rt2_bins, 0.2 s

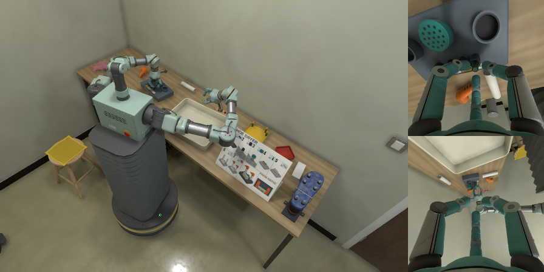R 426 -311 338, 22 76 -61, -58 61 55, 26, tips 0 -21 147, 18 10 147, -18 10 146. L 619 217 112, -1 2 -100, -14 -99 -2, 26, tips 0 21 146, 18 -10 147, -18 -10 147. Base. Camera -760 -811 1429, 61 25 -75, 43 -90 5

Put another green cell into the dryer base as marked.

0 114 109 134 127 148 113 208 128 128 128 128 128 128 128 128 128 115 128 145 125 127 140 208 128 128 128 128 128 128 128 128 128 128 128 128
